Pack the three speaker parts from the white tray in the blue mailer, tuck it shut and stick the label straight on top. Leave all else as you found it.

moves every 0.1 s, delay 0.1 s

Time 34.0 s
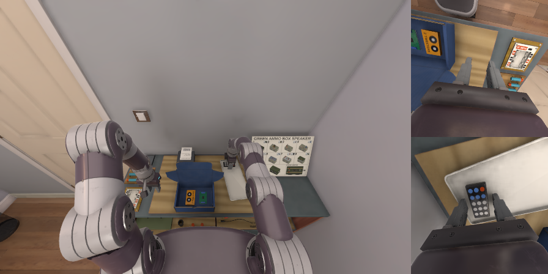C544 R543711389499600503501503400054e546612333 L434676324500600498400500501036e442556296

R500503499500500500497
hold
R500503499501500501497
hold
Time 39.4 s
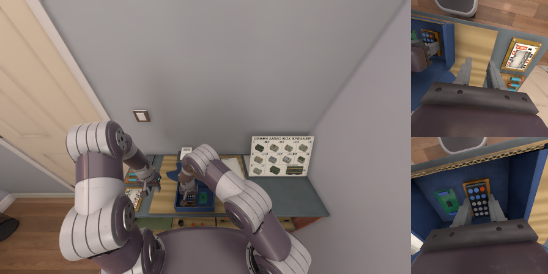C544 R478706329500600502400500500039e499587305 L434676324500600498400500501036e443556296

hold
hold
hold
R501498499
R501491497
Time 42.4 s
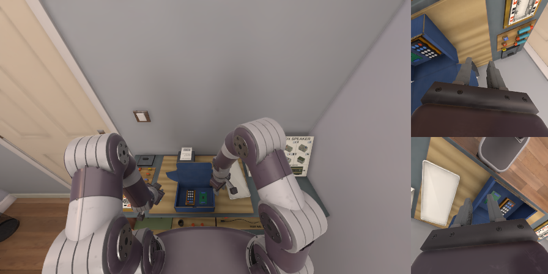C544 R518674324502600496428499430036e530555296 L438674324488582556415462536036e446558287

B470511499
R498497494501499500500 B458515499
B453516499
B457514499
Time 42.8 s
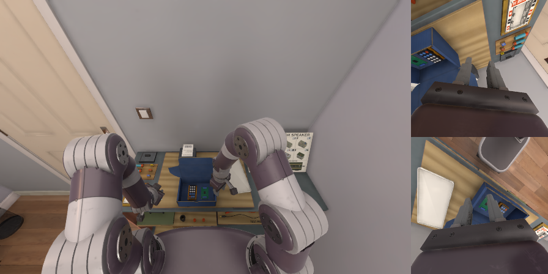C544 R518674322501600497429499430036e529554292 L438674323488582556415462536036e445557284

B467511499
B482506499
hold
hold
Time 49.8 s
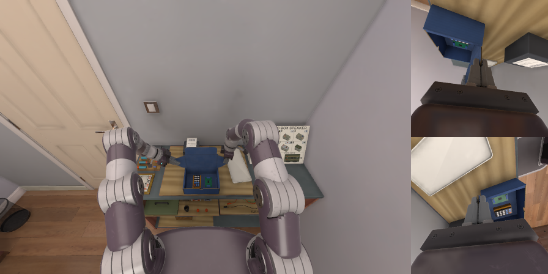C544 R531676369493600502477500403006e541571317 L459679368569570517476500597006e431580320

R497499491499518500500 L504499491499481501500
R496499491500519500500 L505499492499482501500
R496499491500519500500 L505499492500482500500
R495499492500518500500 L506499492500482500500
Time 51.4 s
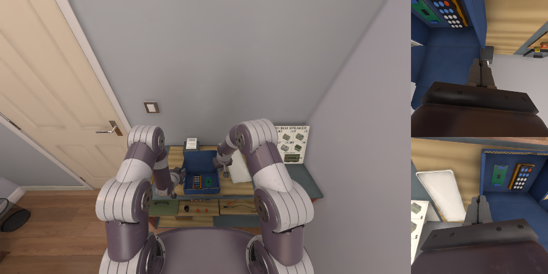C544 R521678357498598520402502480006e533564308 L468681357513562578402497519006e463577316

R491503494507517503500 L510503495508484497500
R492503494508517503500 L509504496508485497500
R494504493509513503500 L508505496510488496500
R496506491511508502500 L507507495513492497500
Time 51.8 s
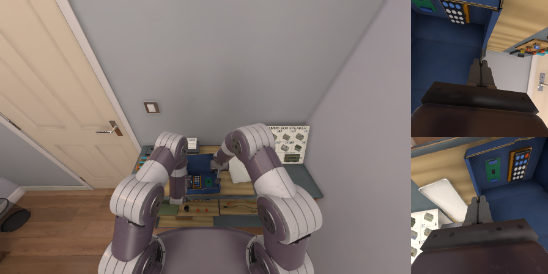C544 R518680355500595532400498504006e531567300 L470683355495552585400500494006e479586315

R499509490513503500500 L504508494514499499500
R503510489513498498500 L502508494514504501500
R504509491510494497500e509521473 L500507495511507502500
R504506494506493496500 L499505497507508502500
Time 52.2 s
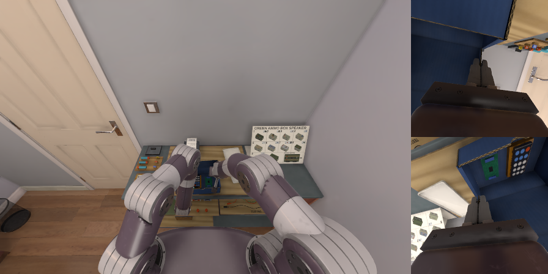C544 R517683353500587550400497505006e535579284 L471686353494534594400502493006e482602317

Re501502498 L499503499504505501500
R501501498500499499516
hold
hold
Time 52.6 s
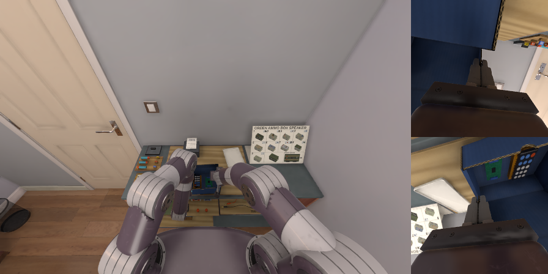C544 R518684352499585553400499500022e536580282 L470686352498529596400500498006e480605318

hold
hold
hold
hold
hold
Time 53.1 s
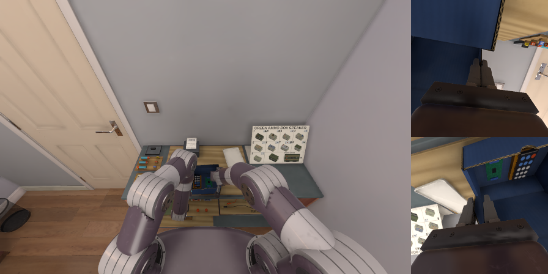C544 R518684352500585553400500500022e535580283 L470686352498529596400500499006e480605318

R498499498
hold
hold
hold
R500486491498498499500
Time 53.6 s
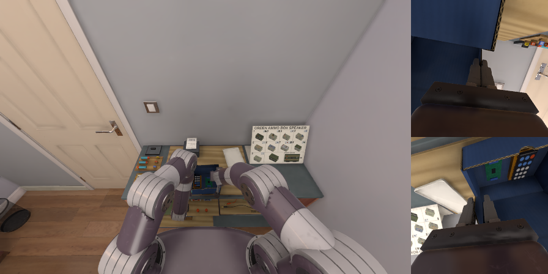C544 R518684351500585553400500500022e535580283 L470686352498529596400500499006e480605318

R500473483495496498500
R500468481492493495500
R501471482490489493500
R502474484489487493503
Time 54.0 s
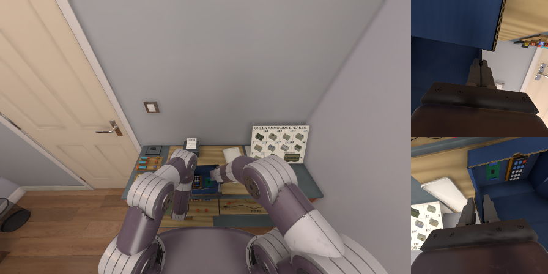C544 R518673345500589545400504492022e534562285 L470686352499529596400500499006e480605318

R503477486489486493500
R503479488490486493500
R502480490491486493500
R501481492492485494500
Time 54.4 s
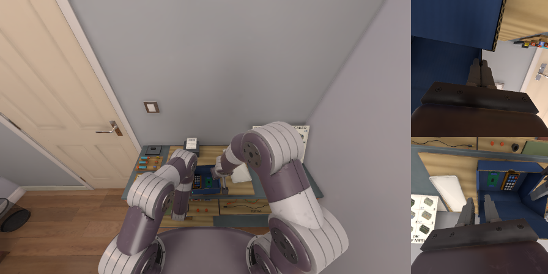C544 R520663339502595532405512470025e532547290 L470686352499529596400500499006e480605317

R499481494493484495500
R497480496493483496500
R496480498494482496500
R495481500494482497500
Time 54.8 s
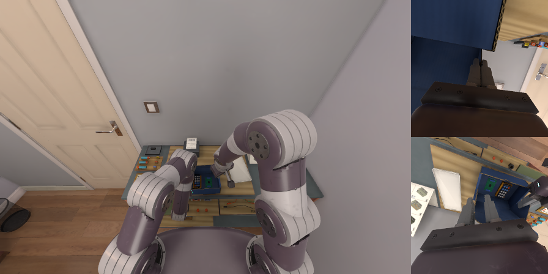C544 R519655337502597522417514447025e534543286 L470686352499529596400500499006e480605318

R495481501494482497500
R495482502495482496500
R494483504496482496540
R492487510497482497540
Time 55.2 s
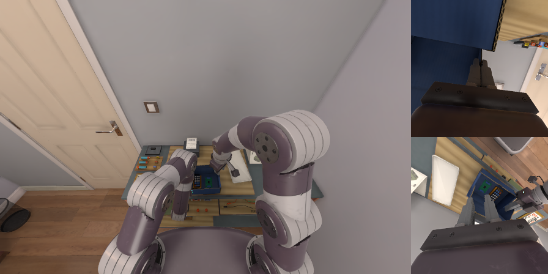C544 R517647338503599515435513425030e535542284 L470686352499529596400500499006e480605318

R489492516498482498529
R486497521500482498500
R483500525502482498500
R482501528502482498500
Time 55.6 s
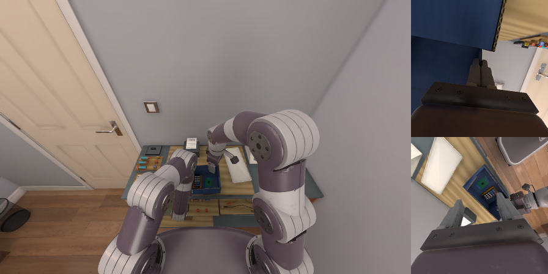C544 R511644346503599514459514410075e532545290 L470686352499529596400500499006e480605317

R482501528502482498500
R482502528503482499500
R483502528503482499500
R485501524502485499500
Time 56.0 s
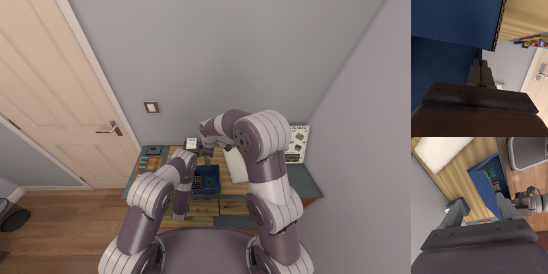C544 R503645358501599517485517403075e527551298 L470686352499529596400500499006e480605317

R488501518502488499500
R493500510502493500500
hold
R500499500
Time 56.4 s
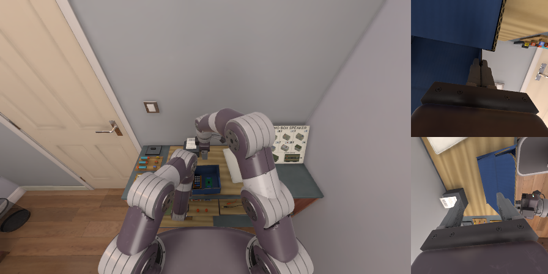C544 R499645365500598519500519402075e525554301 L470686352499529596400500499006e481605317

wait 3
R501499499
hold
R501499500
hold
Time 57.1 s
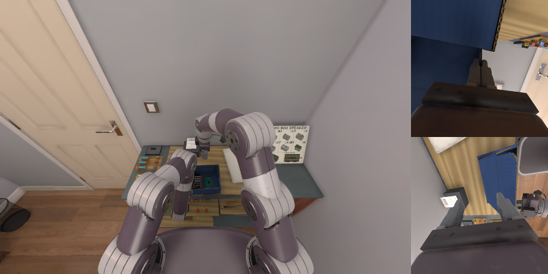C544 R499645366500598519500519402075e525554301 L470686352499529596400500499006e480605317

hold
hold
R501513491498498500500
R502526483496496500500
R503528477496496500500
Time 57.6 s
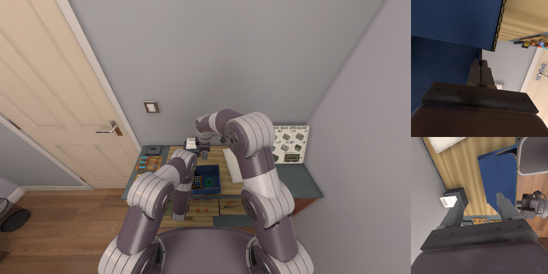C544 R499649363499599517502517401075e525555302 L470686352499529596400500499006e480605317

R503526474495498500500
R502529478494499500500
R501534485493500499500 L501498500
R501534494493500499500
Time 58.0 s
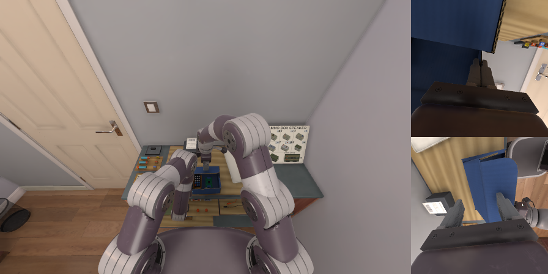C544 R500661355499600509505509401074e523559305 L470687352499529596400500499006e481606317

R500530501494500500500
R500522502496500500500
R501514499497500500487 L500498500500500500500
R501508497
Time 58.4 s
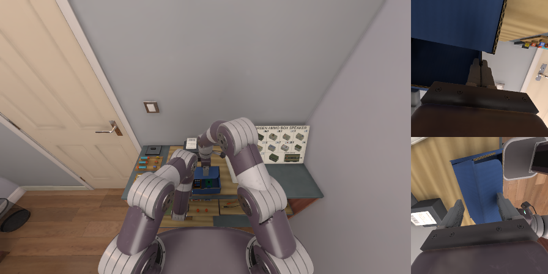C544 R500672355500600500505500400075e521566311 L471687352499530596400500499006e480605317

R501505498500500500480
R500504498
hold
R500503498500500500495
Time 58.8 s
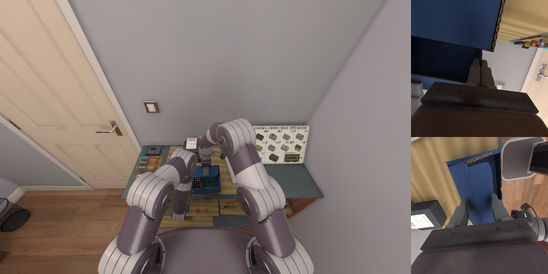C544 R500674354499600500505500400051e521566311 L470687352499529596400500499006e480605317

hold
hold
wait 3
L501498499500500500518
hold
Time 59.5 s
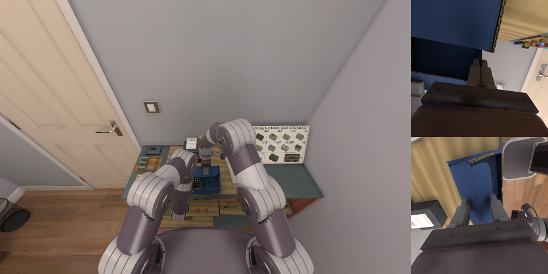C544 R500674354499600500505500400047e521566311 L470687352499529596400500499006e480605317

hold
hold
L500498494497500500500
L500495485491501500500
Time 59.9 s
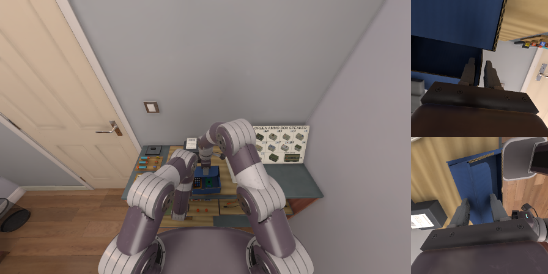C544 R500674354499600500505501400047e521566311 L471686352499530595400500499024e481604317

L500492477486504501500
L499491473484506501500
L496493475484507501500
L493495480486509501500
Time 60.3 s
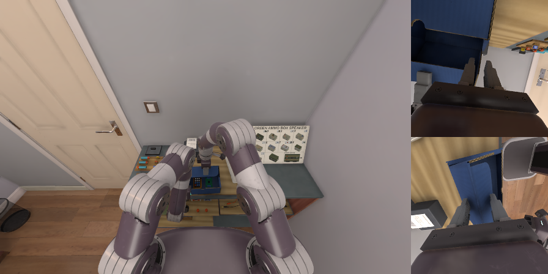C544 R500674355499600500505500400047e521567311 L470683342504549587400500505024e476590316

L483496487490512501500
L469498495493513500500
R500504496503500499500 L461500500498512500500
R501508492509500500500 L461500503503510499500
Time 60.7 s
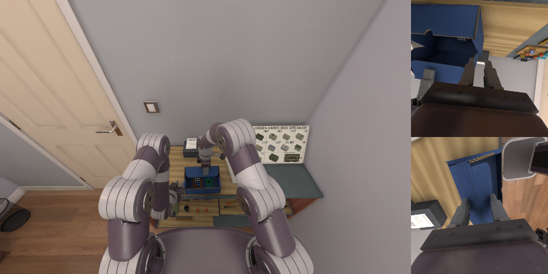C544 R500674354500600501505501400047e521566311 L461682338518560578402500522024e443584316

R502510489512500500495 L471499502504507499500
R502509489513500500500 L487499500
R503509491513500501500
R503508492511500501500 L502499500
